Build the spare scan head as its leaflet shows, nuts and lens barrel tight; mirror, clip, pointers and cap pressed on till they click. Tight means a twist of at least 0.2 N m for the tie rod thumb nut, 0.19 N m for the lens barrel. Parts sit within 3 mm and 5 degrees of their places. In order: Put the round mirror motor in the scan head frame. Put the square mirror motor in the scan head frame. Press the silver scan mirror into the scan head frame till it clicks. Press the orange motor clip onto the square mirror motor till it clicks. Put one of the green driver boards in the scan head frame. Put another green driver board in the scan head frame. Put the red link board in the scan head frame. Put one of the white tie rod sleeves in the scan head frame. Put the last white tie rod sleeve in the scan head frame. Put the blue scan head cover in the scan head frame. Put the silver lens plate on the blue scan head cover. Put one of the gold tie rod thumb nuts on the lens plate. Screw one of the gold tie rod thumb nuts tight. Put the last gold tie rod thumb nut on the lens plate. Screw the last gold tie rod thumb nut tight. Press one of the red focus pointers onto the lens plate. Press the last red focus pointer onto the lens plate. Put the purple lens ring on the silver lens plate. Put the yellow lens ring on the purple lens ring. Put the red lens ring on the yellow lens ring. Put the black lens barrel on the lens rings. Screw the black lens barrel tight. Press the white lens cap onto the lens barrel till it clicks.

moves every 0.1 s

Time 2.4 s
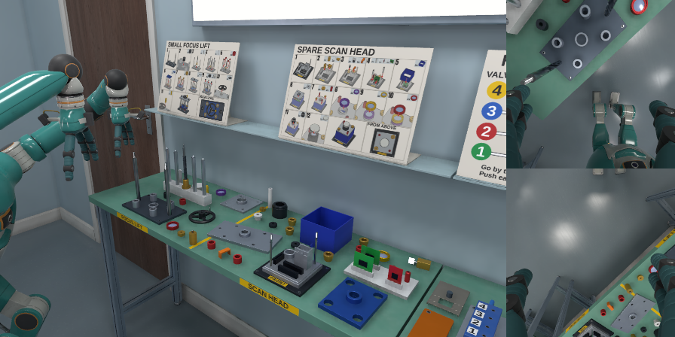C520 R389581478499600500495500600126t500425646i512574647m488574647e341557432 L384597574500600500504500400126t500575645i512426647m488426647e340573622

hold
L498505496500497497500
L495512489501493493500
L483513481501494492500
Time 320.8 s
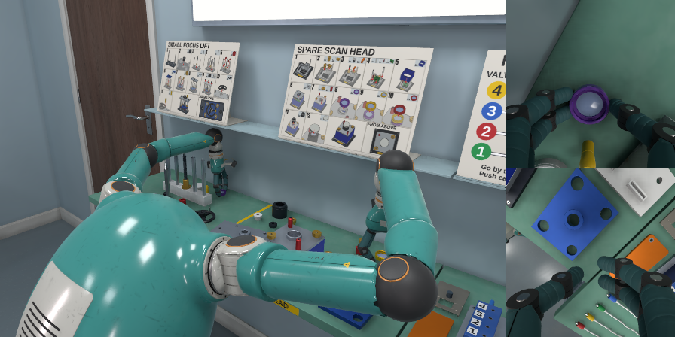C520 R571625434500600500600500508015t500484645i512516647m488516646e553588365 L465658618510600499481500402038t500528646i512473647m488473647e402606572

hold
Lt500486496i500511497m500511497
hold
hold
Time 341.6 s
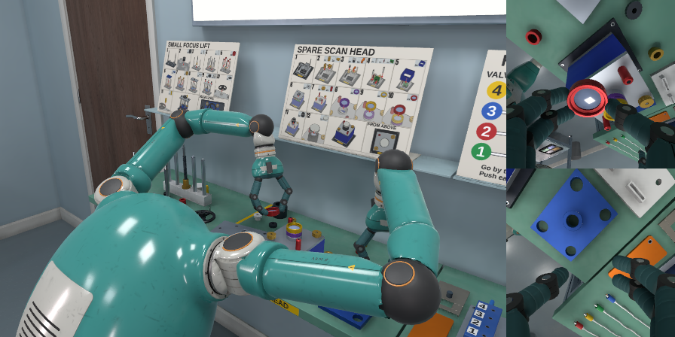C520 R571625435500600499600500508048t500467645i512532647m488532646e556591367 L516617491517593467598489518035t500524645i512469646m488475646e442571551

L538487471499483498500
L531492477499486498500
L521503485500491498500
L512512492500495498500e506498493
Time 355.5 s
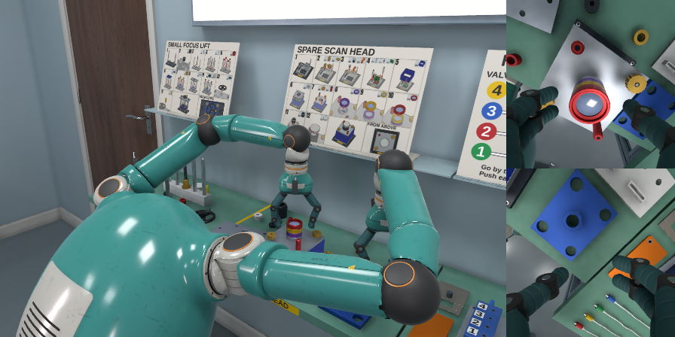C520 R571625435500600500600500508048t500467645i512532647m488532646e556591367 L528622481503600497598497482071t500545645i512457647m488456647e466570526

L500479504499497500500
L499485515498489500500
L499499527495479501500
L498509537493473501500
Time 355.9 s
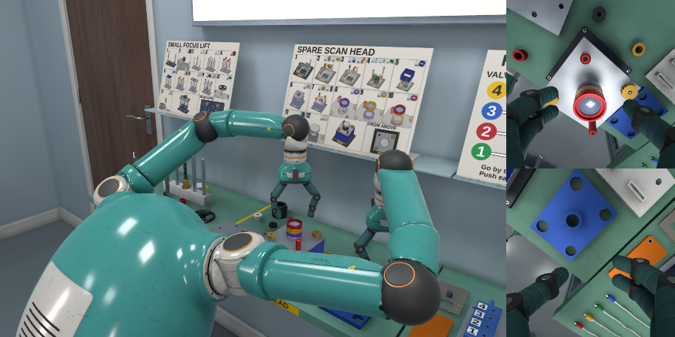C520 R571625435500600500600500508048t500467645i512532647m488532646e556591366 L527617485503600494600497493071t500545645i512457647m488456647e463568529

L498511540493471500500
L496511538493471499500
L494510536493470498500
L492508534493470497500
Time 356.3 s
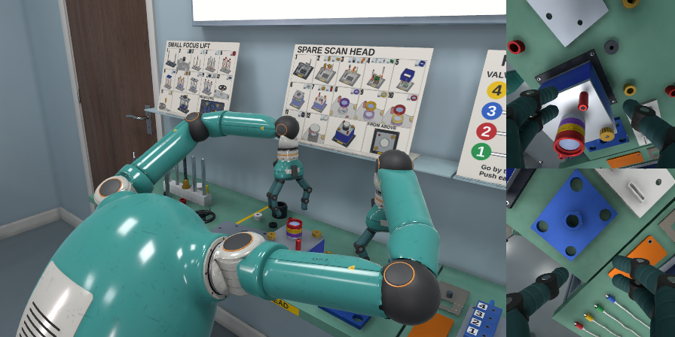C520 R572625435500600500600500508048t500467645i512532647m488532646e556591366 L526622503509598485591498541071t500545645i512457647m488456647e454571543

L490507531494470496500
L488505528494471496500e466497521
L486504526495471495500
L484503524495470494500
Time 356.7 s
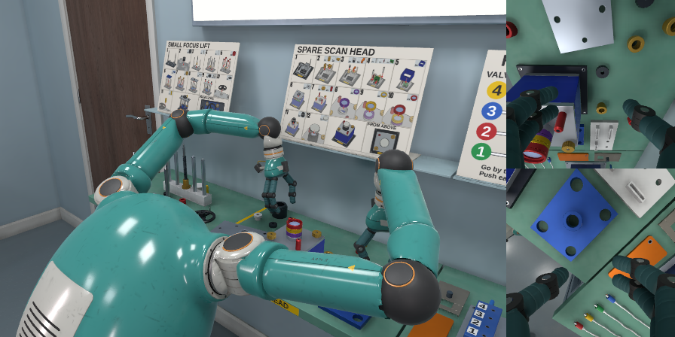C520 R572625435500600500600500508048t500467645i512532647m488532646e556591366 L522624516523596483564498577071t500545645i512457647m488456647e439571552

L484502523496470494500
L486504526497470494500
L490507529497471494500
L495510534498471493500e476508511
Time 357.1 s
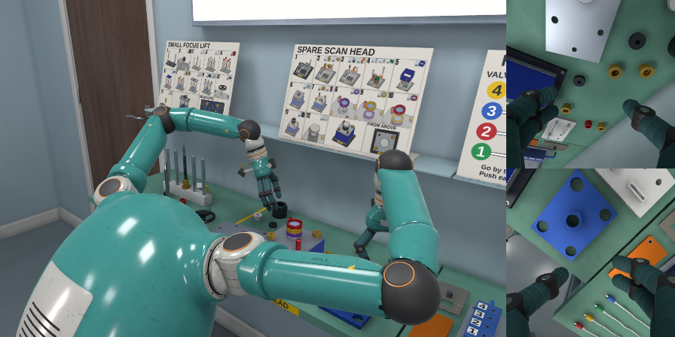C520 R571625435500600500600500508048t500467645i512532647m488532646e556591366 L517626525536593490530499595071t500545645i512457647m488456647e424569557

L499513540499470493500
L505518547500470493500
L509521552501470493500
L512523554501471493500
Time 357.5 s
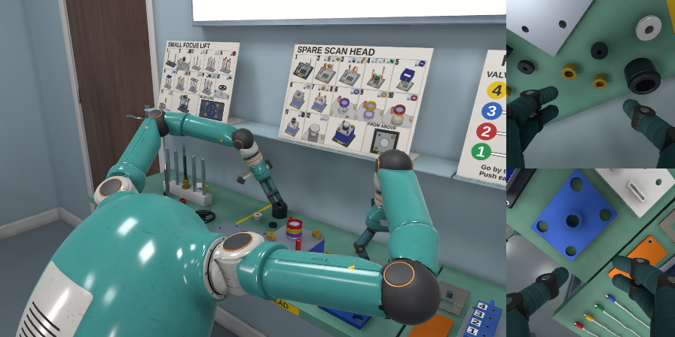C520 R571625435500600500600500508048t500467645i512532647m488532646e556591366 L518633547547588510481500598071t500545645i512457647m488456647e420573561

L513523554502472493500
L512520547503475494500e513507501
L510515537503480495500e513504499
L506508521502489497500
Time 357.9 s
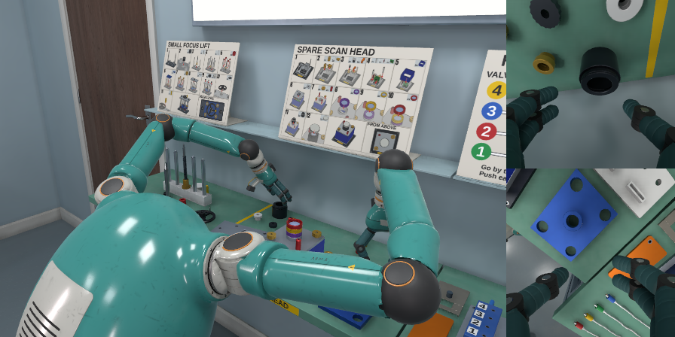C520 R571625435500600500600500508048t500467645i512532647m488532646e556591367 L524641567548583529447501585071t500545645i512457647m488456647e424577562

L502503508501496499500
hold
hold
L500509500497500505500
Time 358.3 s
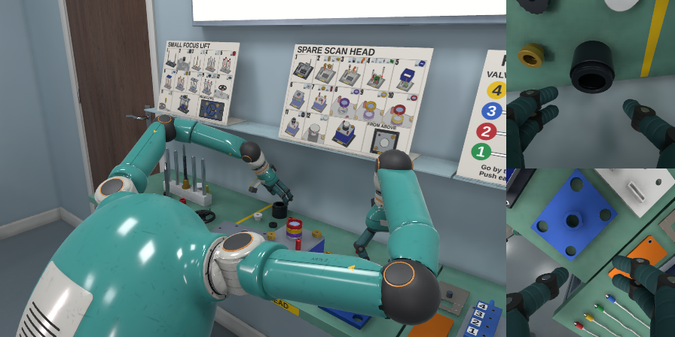C520 R571625435500600500600500508048t500467645i512532647m488532646e556591367 L524642570547582532444501583071t500545645i512457647m488456647e425577562

L500517501494500510500
L500519501493500512500
L500517501493500511500
L500514500494500508500
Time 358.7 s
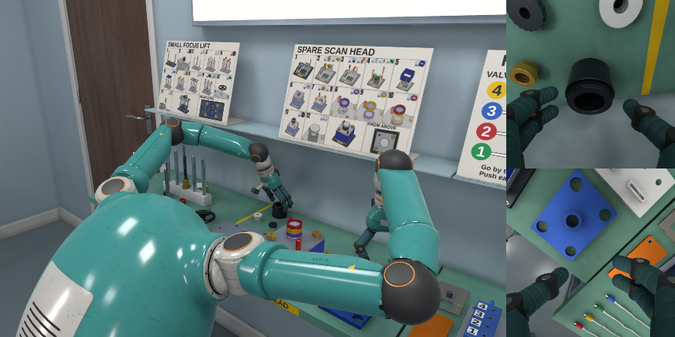C520 R572625435500600500600500508048t500467645i512532647m488532646e556591367 L524650570534591524444499583071t500545645i512457647m488456647e431581561

L500511500496500506500
L500506500498500504500
hold
hold
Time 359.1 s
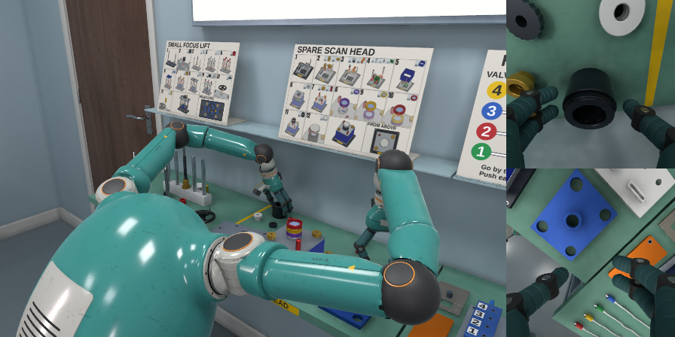C520 R571625435500600500600500509048t500467645i512532647m488532646e556591367 L523653570528594520444499583071t500545645i512457647m488456647e434583561

hold
Lt500495500i500505500m500505500
hold
Lt500495500i500505500m500505500
Lt500495500i500505500m500505500
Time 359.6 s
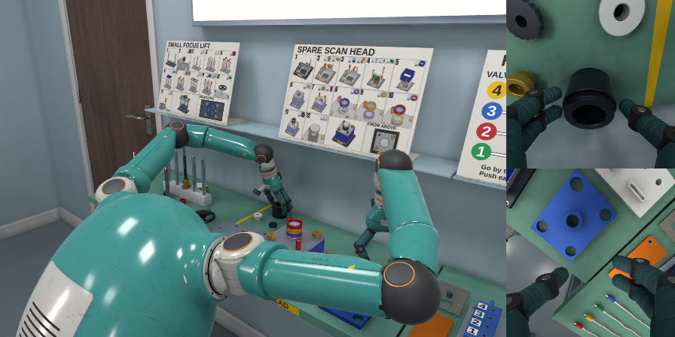C520 R571625435500600500600500508048t500467645i512532647m488532646e556591367 L523653570528594520444499583062t500540645i512461647m488461647e434583561

Lt500495500i500505500m500505500
Lt500495500i500505500m500505500
Lt500495500i500505500m500505500
Lt500499500i500501500m500505500
Lt500496499i500503499m500503499
Lt500487497i500510498m500509498
Lt500479495i500516497m500515497
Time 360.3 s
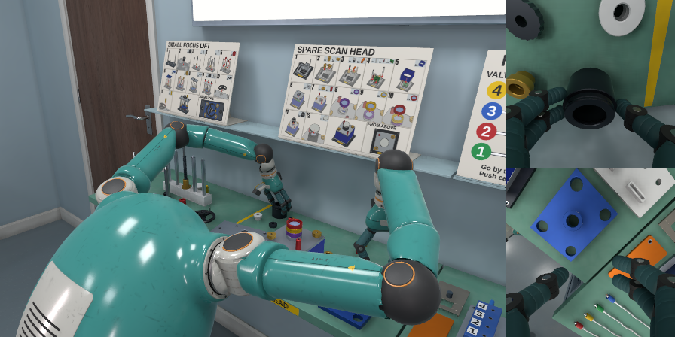C520 R571625435500600500600500508048t500467645i512532647m488532646e556591367 L523653570528594520444499583052t500535645i512466646m488466646e434583561

Lt500477494i500517496m500517496
Lt500477494i500518496m500518496
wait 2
L497495496502501497500
L493489490504503494500
L489483479505507492500
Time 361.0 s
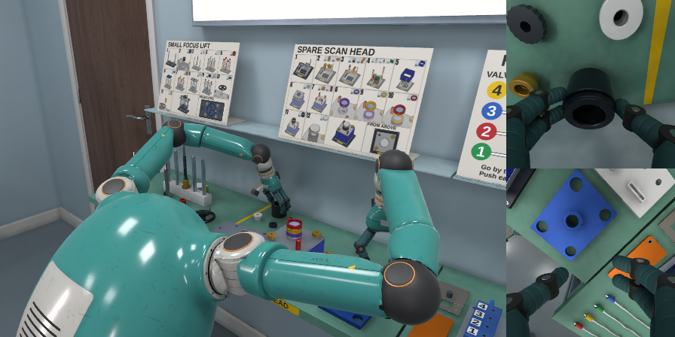C520 R572625435500600500600500508048t500467645i512532647m488532646e556591367 L522651568532592522445499584050t500534645i512466646m488467646e431581561

L490479467504511491500e476484500
L496474456502514495500e487482495
L502470451500515500500e500482491
L506468448499516502500
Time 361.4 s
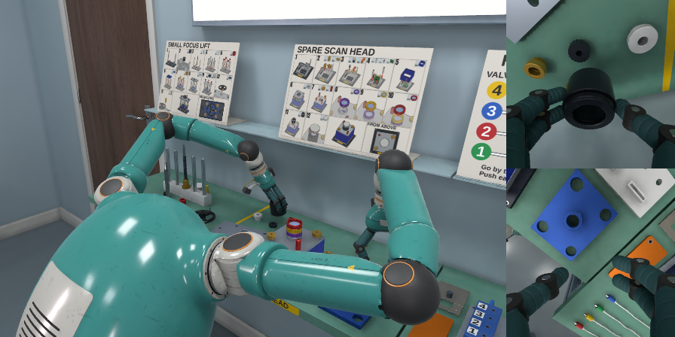C520 R571625435500600500600500508048t500467645i512532647m488532646e556591367 L520642553543588519460500591050t500534645i512466646m488467646e425574560

L507467448499516503500
L506468448499516503500
L506468447499516503500e516494491
L506468448499516503500e519495490
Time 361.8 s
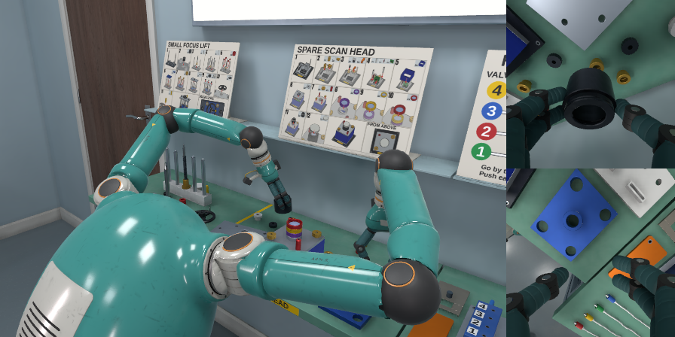C520 R571625435500600500600500508048t500467645i512532647m488532646e556591367 L522628531543590509482499598050t500534645i512466646m488467646e431568555

L506468449499516503500e523498489
L507467448499516503500e525496485
L506469447499516503500e526493481
L506469446500516502500e530496479
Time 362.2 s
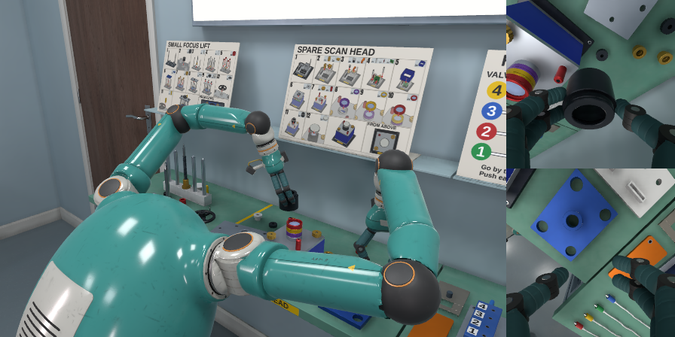C520 R572625435500600499600500508048t500467645i512532647m488532646e556591367 L525612505539592496509500600050t500534645i512466646m488467646e441566548

L505472448500517503500
L505484455501519503500
L504496462501520503500
L502509475500515503500
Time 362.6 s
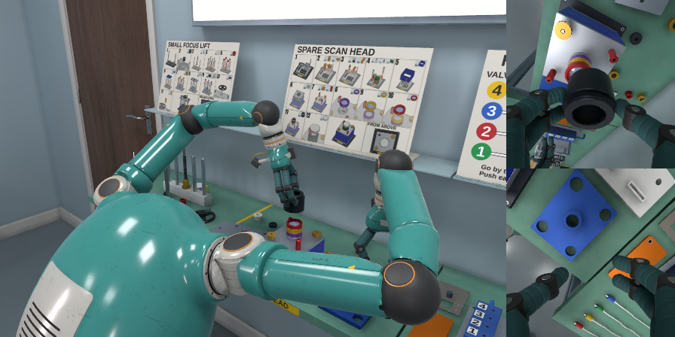C520 R571625435500600500600500508048t500467645i512532647m488532646e556591367 L526605485533594488536500593050t500534645i512466646m488467646e452565539

L501516487500509501500
L500512495500504500500
hold
L500500500
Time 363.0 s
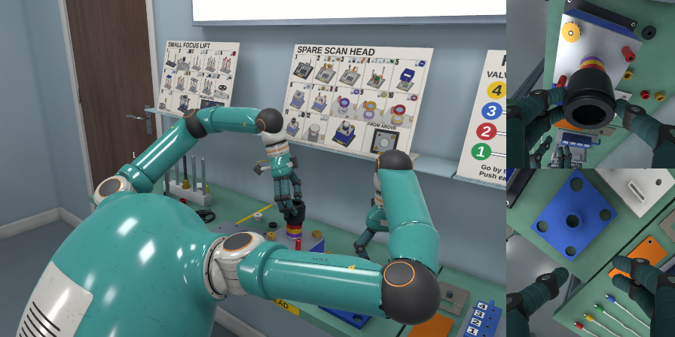C520 R571625435500600500600500509048t500467645i512532647m488532646e556591367 L527609481530594485544500590050t500534645i512466646m488467646e455568539

hold
L500501501
L500502501
L500504501
L500505501501500500500
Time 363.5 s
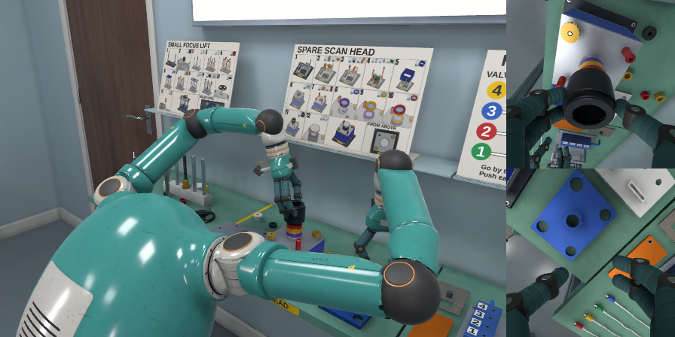C520 R571625435500600500600500508048t500467645i512532647m488532646e556591366 L527610481530594485544500590050t500534645i512466646m488467646e455568539

L501505501
L500505500
L500506500
L500506500
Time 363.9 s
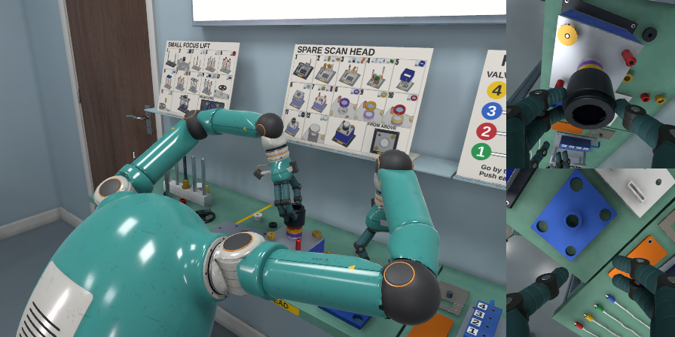C520 R571625435500600500600500508048t500467645i512532647m488532646e556591366 L527613482530594486544499590050t500534645i512466646m488467646e455569539

L500505500
hold
hold
hold
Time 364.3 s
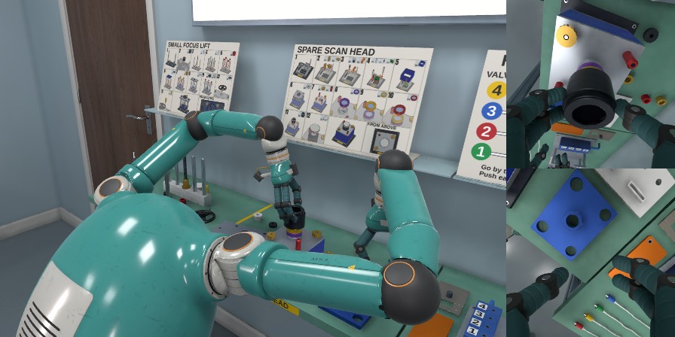C520 R571625435500600500600500508048t500467645i512532647m488532646e556591366 L527614482530594486544499590050t500534645i512466646m488467646e455570540

L500506500
L500513500
L500516500
L500514500
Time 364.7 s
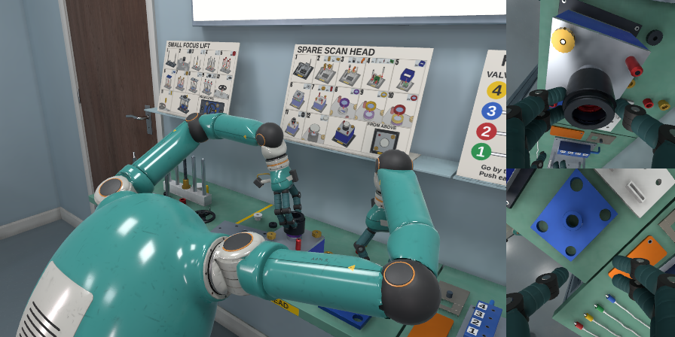C520 R572625435500600500600500508048t500467645i512532647m488532646e556591366 L527620482530594486544499590050t500534645i512466646m488467646e456572541

L500509500
hold
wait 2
L500501500
L500503501
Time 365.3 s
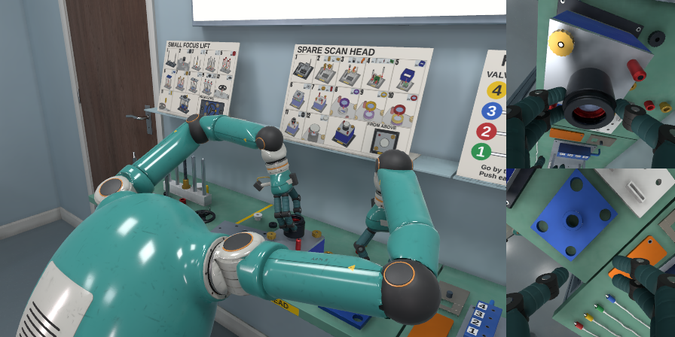C520 R571625435500600500600500508048t500467645i512532647m488532646e556591366 L527621482530594486544499590050t500534645i512466646m488467646e456573541

L500505501
L500505500
L499504500
L500500501
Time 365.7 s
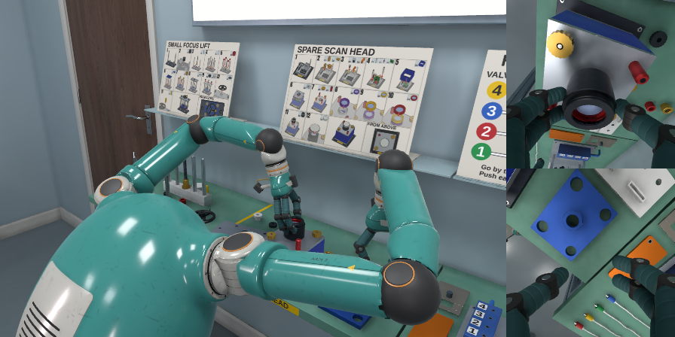C520 R571625435500600500600500508048t500467645i512532647m488532646e556591366 L527623482531594486544499590050t500533645i512466646m488466646e456573541

hold
hold
hold
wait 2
L500500500503498506500t500487497i500511498m500511498
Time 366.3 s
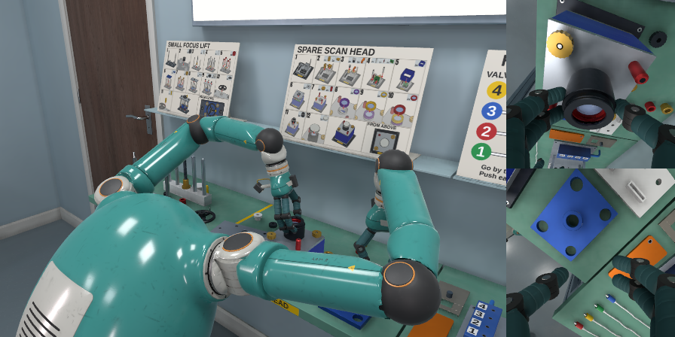C520 R571625435500600500600500508048t500467645i512532647m488532646e556591366 L527623482530594486544499590050t500533645i512466646m488466646e456573541

L501499500505493512500t500498500i500502500m500502500
L502499499505481515500t500501500i500499500m500499500
L502500499504470515500t500503500i500498500m500498500
L502500499502463514500t500504500i500497500m500498500
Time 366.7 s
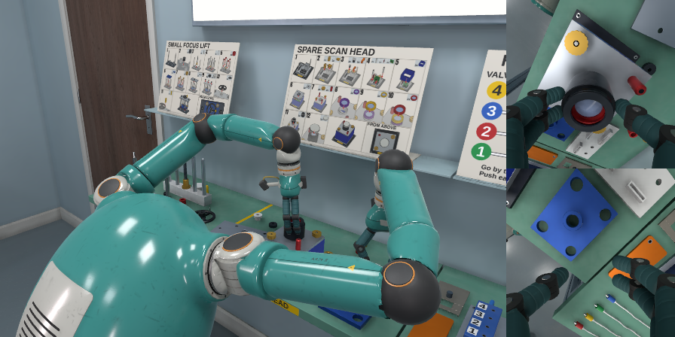C520 R571625435500600500600500508048t500467645i512532647m488532646e556591367 L527623481510599499512500599055t500536645i512464647m488463647e463569530

L502500500500460513500t500504500i500496500m500497500
L501499500500459508500
L500499500500461503500i500499500
L499500500500476500500t500502500
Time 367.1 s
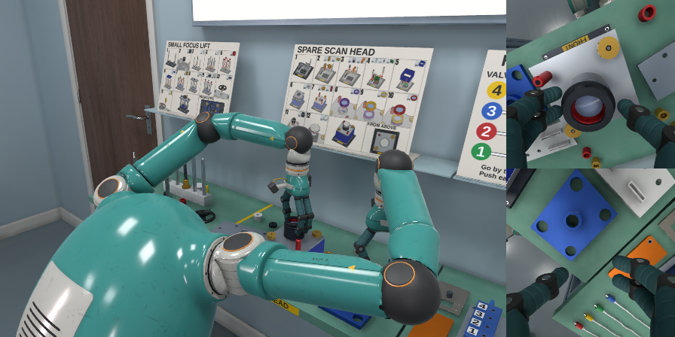C520 R572625435500600500600500509048t500467645i512532647m488532646e556591367 L527623481500600500461500592061t500539645i512461647m488461647e466567523

L500500500500491500500
hold
hold
L500500500500502499500t500496500i500504500m500504500
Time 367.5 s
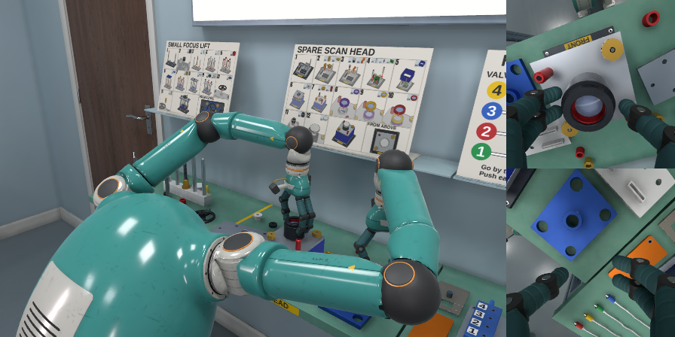C520 R571625435500600500600500508048t500467645i512532647m488532646e556591367 L527623481500600500454500589062t500540645i512461647m488461647e466567522

L500500500500508499500t500495500i500505500m500505500
L501500499499524500500t500499500i500501500m500501500
L501501499499541501500t500496500i500503500m500503500
L501501499500551500500t500490499i500508499m500508499
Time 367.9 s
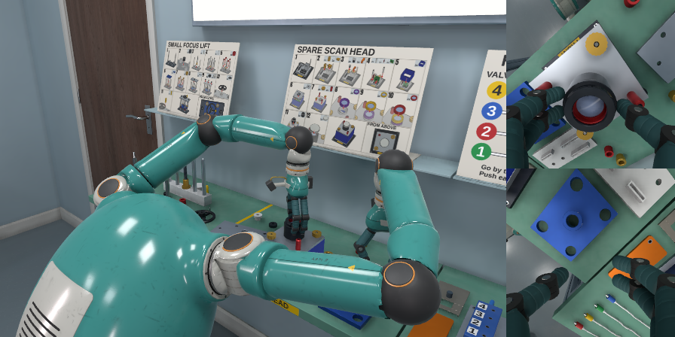C520 R572625435500600500600500508048t500467645i512532647m488532646e556591366 L528623481500600499496501600054t500536645i512465647m488464647e467569524

L500500499500554500500t500485497i500512498m500511498
L500500499500556500500t500490498i500509499m500507499
L500500499500556500500t500496500i500503500m500502500
L500500499500556500500t500498500i500502500m500501500
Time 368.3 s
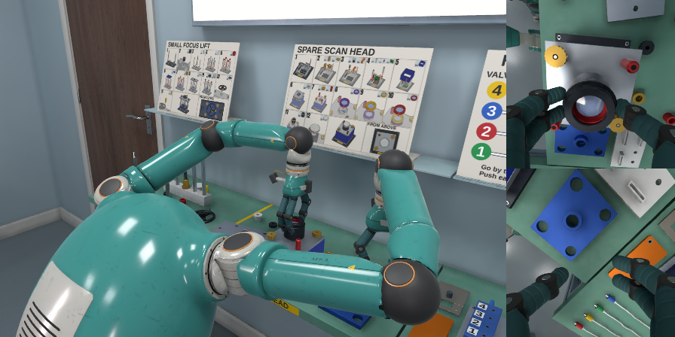C520 R571625435500600500600500508048t500467645i512532647m488532646e556591366 L528623481501600499570500571052t500535646i512465647m488466647e469574526

L500500499500556500500t500499500i500501500m500499500
L500500499500556500500
L500500499500556500500t500499500e503507501
L500500499500556500500t500498500m500501500
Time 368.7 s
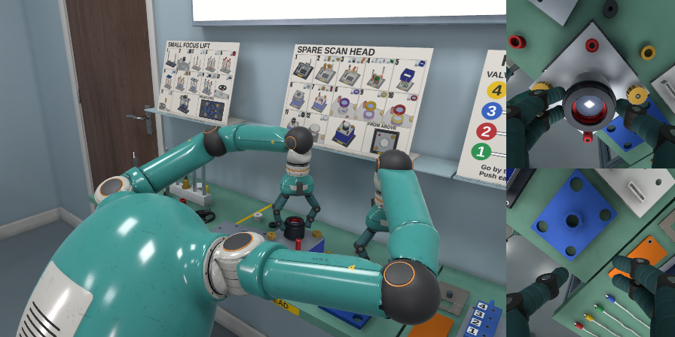C520 R571625435500600500600500508048t500467645i512532647m488532646e556591366 L528623481500600499600500506053t500535646i512465647m488465646e471579526

L500500499500556500500t500497499i500503499m500502499
L500501500500556500500t500496499m500503500
L500500500500555500500i500504499
L500500500500556500500t500498500
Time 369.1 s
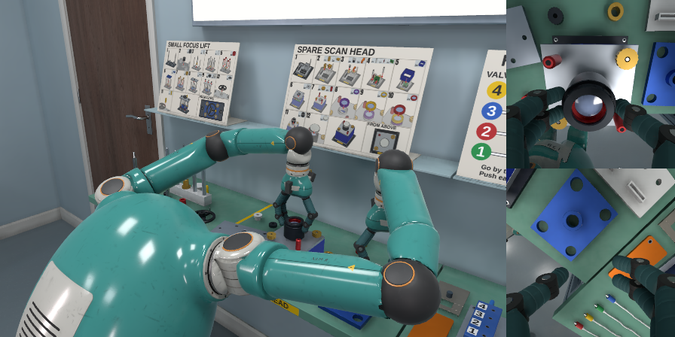C520 R571625435500600500600500508048t500467645i512532647m488532646e556591366 L528623481500600499565499424052t500534645i512465646m488465647e472582527

L500500500500556500500e500500500
L500500500500556500500e498496500
L500500499500556499500
L501500499500556500500e500502500
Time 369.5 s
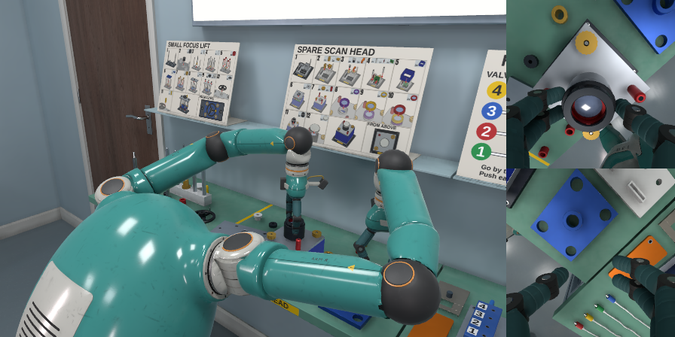C520 R571625435500600500600500509048t500467645i512532647m488532646e556591367 L527623481501600500488500401052t500534645i512465646m488465647e472583527

L501500500500556500500i500503500e499496499
L500500499500556500500
L500500499500556500500t500499499i500502500
L500500500500556500500m500502500e499497500
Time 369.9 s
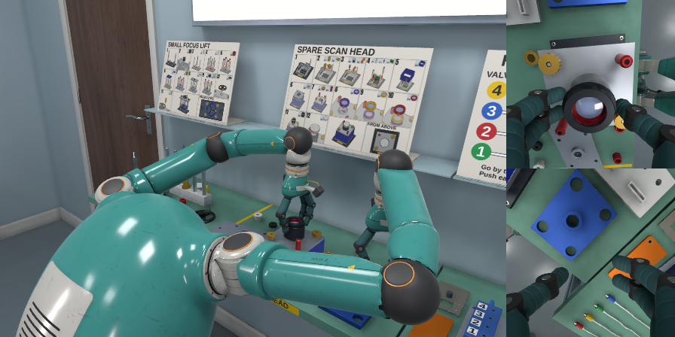C520 R571625435500600500600500508048t500467645i512532647m488532646e556591367 L527623481501600500419500442053t500535645i512465646m488465647e473584527

L500500500500556500500
L499499500500556500500t500496500m500503499
L500500500500556501500t500494500i500503500m500504499e502506500
L500500500500556501500m500505499
